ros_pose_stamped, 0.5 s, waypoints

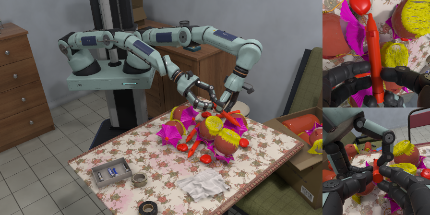R 615 593 885, 47 75 -46, 72 -63 -29, 8, tips 0 -17 176, 15 14 177, -15 13 178. L 644 632 856, 19 -42 -89, 86 -37 36, 14, tips 0 18 158, 15 -19 160, -15 -18 160. Camera 1801 545 1562, -86 -13 -50, -10 99 -8
right_pose: {position: {x: 0.6151, y: 0.5930, z: 0.8847}, orientation: {x: -0.808, y: -0.282, z: -0.406, w: 0.322}}
right_gripper: {position: 0.0077}
right_thumb: {thumb_x: 0.0000, thumb_y: -0.0168, thumb_z: 0.1761}
right_index: {index_x: 0.0152, index_y: 0.0138, index_z: 0.1774}
right_middle: {middle_x: -0.0152, middle_y: 0.0130, middle_z: 0.1776}
left_pose: {position: {x: 0.6438, y: 0.6315, z: 0.8564}, orientation: {x: 0.828, y: 0.508, z: -0.032, w: 0.235}}
left_gripper: {position: 0.0141}
left_thumb: {thumb_x: 0.0000, thumb_y: 0.0184, thumb_z: 0.1578}
left_index: {index_x: 0.0152, index_y: -0.0186, index_z: 0.1598}
left_middle: {middle_x: -0.0152, middle_y: -0.0178, middle_z: 0.1600}

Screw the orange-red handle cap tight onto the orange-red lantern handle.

right_pose: {position: {x: 0.6163, y: 0.5947, z: 0.8836}, orientation: {x: -0.806, y: -0.284, z: -0.409, w: 0.320}}
right_gripper: {position: 0.0126}
right_thumb: {thumb_x: 0.0000, thumb_y: -0.0198, thumb_z: 0.1764}
right_index: {index_x: 0.0152, index_y: 0.0174, index_z: 0.1776}
right_middle: {middle_x: -0.0152, middle_y: 0.0162, middle_z: 0.1777}
left_pose: {position: {x: 0.6443, y: 0.6311, z: 0.8565}, orientation: {x: 0.831, y: 0.506, z: -0.029, w: 0.228}}
left_gripper: {position: 0.0003}
left_thumb: {thumb_x: 0.0000, thumb_y: 0.0084, thumb_z: 0.1523}
left_index: {index_x: 0.0152, index_y: -0.0075, index_z: 0.1535}
left_middle: {middle_x: -0.0152, middle_y: -0.0092, middle_z: 0.1566}
